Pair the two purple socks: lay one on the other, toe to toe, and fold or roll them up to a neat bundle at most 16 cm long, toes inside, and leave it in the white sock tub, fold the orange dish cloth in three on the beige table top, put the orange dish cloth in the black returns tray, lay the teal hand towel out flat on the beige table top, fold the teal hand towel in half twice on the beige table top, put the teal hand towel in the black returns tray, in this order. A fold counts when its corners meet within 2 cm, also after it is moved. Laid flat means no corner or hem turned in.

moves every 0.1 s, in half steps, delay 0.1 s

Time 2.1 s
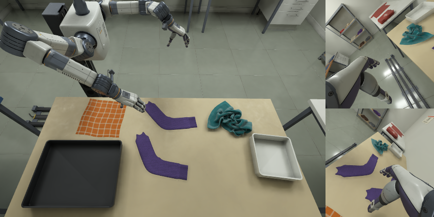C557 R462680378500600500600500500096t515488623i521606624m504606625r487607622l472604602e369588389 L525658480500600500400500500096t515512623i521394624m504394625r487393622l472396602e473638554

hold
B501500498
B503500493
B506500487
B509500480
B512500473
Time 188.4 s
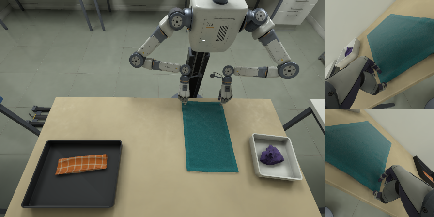C557 R543735427499600495499495400017t515524624i515570626m507543574r491541566l479539559e461681472 L606735426500600495501505600018t515476625i515430626m507456574r490460566l479461559e683663433

R500510500t500501500i500497500 L500510500t500498500i500501500
R499506498t500506499i501492498r499500499 Lt501492498i501508498m500500499r500500499
R501506496t501512497i502485496m500500497r499500497l500500498 L501508496500502500500t501486497i501514497m500500497r500500497l500500498
R499506492t502518496i503482495l501500497 L502508493t502482495i502517495l501500497
R499504492498500501500m500500497r500500497 L502506493t501487497m500500497r500500497
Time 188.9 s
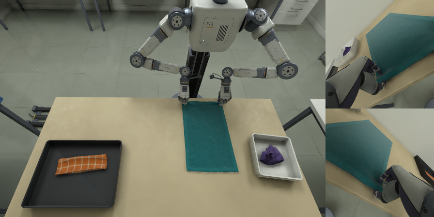C557 R543737427500600495499495400009t515529623i516563624m507543573r490540565l479539559e462681473 L606737426500600495501505600008t515469623i516436624m507456572r490460565l479461559e683663433

R499502496t501509498m500500497r500500497l501501497 Lt501492498i501508498m500500497r500500497l501499497
R499502498t500508497i500493498m500500497 L501502497m500500497r500500497
R500502494t500509497m500500497r500500497l500500498 L502502495497498499500t501492498i501507498m500500497r500500497l500500498
Rt501509497i501491497m500500497r500501497l500500498 L502504493i501508498m500500497r500500497l500500498
R499504492497500499500t501510497m500500497l500500498 L502504493t500491497i501508497m500500497l500500498
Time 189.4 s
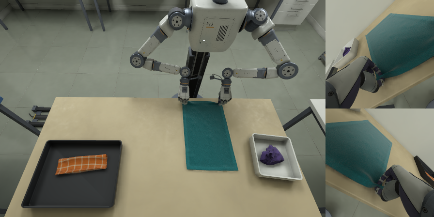C557 R543738425500600494499494400000t516537622i517555623m507543568r490540560l479540555e462681472 L606737424500600494501506600000t516462622i517444623m507456568r490460560l479460554e683663433

Rt501511497m500500497r500501497l500501498 L502504493500500500500t500490497i501509497m500500497r500499498l500499498
R498504494i501491497m500500497l500501498 L502504493t501490497m500500497
R497504492m500501498r500501498 L502504493m500499498r500499499l500499499
Rt501511497i502490497l500501499 L502506493t501489497r499499499l500499499
R498502494t501512496r500502499 L502502493i502510497
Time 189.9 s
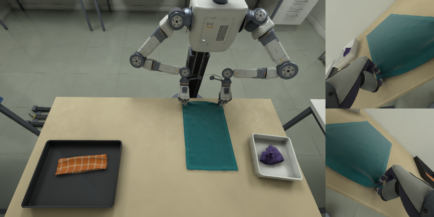C557 R543737424500600493499493400000t516537623i517555623m507544563r490542557l478541551e462681472 L606737423500600493501507600000t516462622i516444623m507455563r490459557l479459552e683663433

R499490492i502489496 L501490491r499499499l500499499
R500476487t501513496 L502476487t501489496r500499499
R501466485 L501466485t501488496i502512496
R499464485 L500466487e505478490
R499476492t501513495i502488495 L500478494r500499500
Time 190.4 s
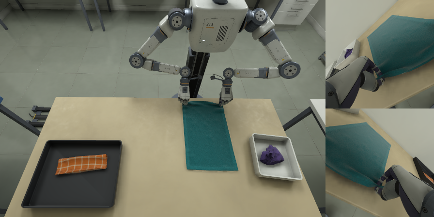C557 R543733422500600493499493400000t516538623i517554624m507545563r490543556l478542551e461680471 L606733421500600493501507600000t516461623i517444624m507455563r490458556l478458551e684661432

Lt500487495i501512495
hold
hold
L500500500
R502490487 L501490485
R503474461 L503472461
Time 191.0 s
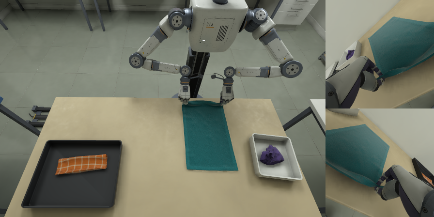C557 R542730421500600493499493400000t516538623i517554624m507545563r490543556l478542551e461680470 L606731420500600493501507600000t516461623i516445624m507455563r490457556l478458551e684659431

R505456435503502501500e510492450 L505456435502500499500e516452484
R506444420504502501500e514488436 L508446419504502501500e517438481
R506438413504500501500e517486435 L508438413e517434483
R506438415e519484438 L508436413503500501500e512440487
R506438415502500499500e523482437 L508438413504500499500e509444488
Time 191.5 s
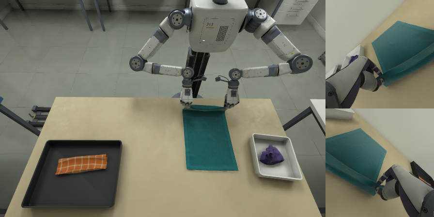C557 R544717402500600496498496400000t516538623i517554624m507545563r490543556l478542551e465677454 L608717401500600495502505600000t516461623i516445624m507455563r490457556l478458551e688643427

R504440409504502499500e524480436 L509440410e504446488
R506448407e528480440 L508448406503500501500e499454490
R506458403502500499500e531478443 L506458401503500501500e493460486
R505470399503500501500 L506470396
R502486396 L506486396502502499500
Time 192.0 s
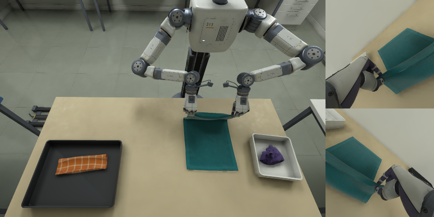C557 R545704381500600498498498400000t516538623i517554624m507545563r490543556l478542551e471672441 L609705379500600498502502600000t516461623i516445624m507455563r490457556l478458551e688633424

R501504394502500499500 L504504395
R502522396 L502522396502500499500e457502468
R502540402 L500540403e453514470
R500554409 L499552407e447524470
R497562412 L499562413e444534473
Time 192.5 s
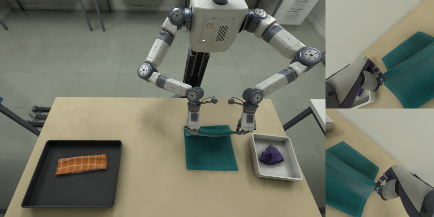C557 R546707354500600501498501400000t516538623i517554624m507545563r490543556l478542551e481670430 L610707352500600500502500600000t516461623i516445624m507455563r490457556l478458551e679633417

R498566414 L499566413498500501500e438538475
R497562418 L500564420e435540476
R498558427 L498560429e434538481
R498552435 L499554437e433536483
R497544444 L498544446
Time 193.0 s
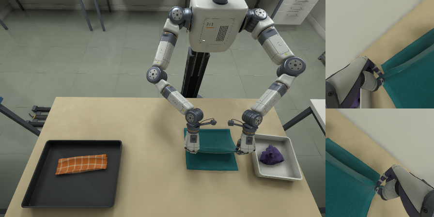C557 R545722331500600501498501400000t516538623i517554624m507545563r490543556l478542551e495669423 L610722330500600501502499600000t516461623i516445624m507455563r490457556l478458551e663642411

R498540452 L498540452
R499536456 L499538456
R499528466 L501530466
R498514482
R499504496
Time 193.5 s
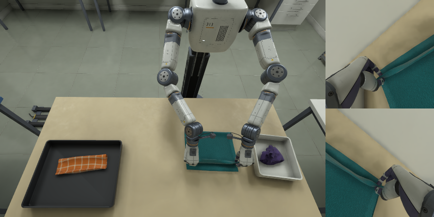C557 R545732319500600500498500400000t516538623i517554624m507545563r490543556l478542551e510666417 L609732317500600500502500600000t516461623i516445624m507455563r490457556l478458551e645650409

L501500502
hold
hold
hold
hold
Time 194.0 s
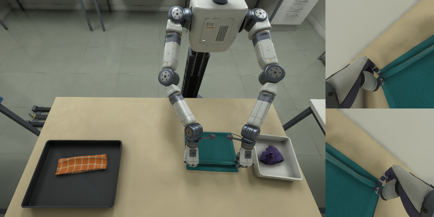C557 R545732318500600500498500400000t516538623i517554624m507545563r490543556l478542551e511666416 L609732317500600500502500600000t516461623i516445624m507455563r490457556l478458551e645651409

R499478498 L499478498
R501460496500502500500 L500460494
R499470492 L500468487500502500500
R499496492500502500500 L499494485
R501522491500502500500 L499524485500502500500
